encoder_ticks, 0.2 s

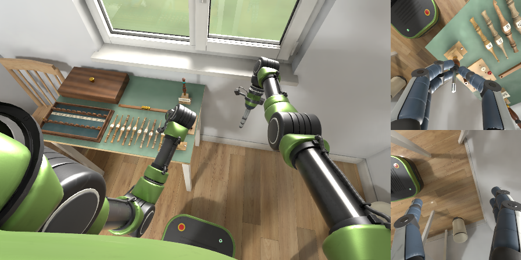R joints -13 56 26 14 -113 23, 680 -56 166, 9 1 -100, 99 -14 9, 126, tips 0 -75 146, 12 74 147, -12 74 147. L joints -7 -2 109 -34 -85 -124, 490 230 132, 0 0 -100, 62 79 0, 7, tips 0 13 145, 12 -12 146, -12 -11 146. Torso joints 704. Camera 99 20 913, 48 15 -86, 29 -96 0
1898,2680,2342,2211,761,2307,126,0,-75,146,12,74,147,-12,74,147,1963,2030,3289,1664,1081,633,7,0,13,145,12,-12,146,-12,-11,146,704

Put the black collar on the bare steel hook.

1898,2680,2341,2211,761,2307,126,0,-75,146,12,74,147,-12,74,147,1963,2030,3288,1664,1082,634,10,0,15,145,12,-14,146,-12,-13,146,704
